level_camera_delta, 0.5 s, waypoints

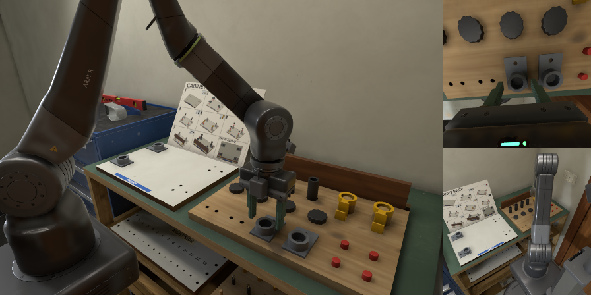R 85 380 509, 0 100 0, 79 0 -61, 59. Base. Camera 443, -1 37 93, 100 4 0

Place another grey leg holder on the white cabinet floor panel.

R500521500500500499460 B500500500
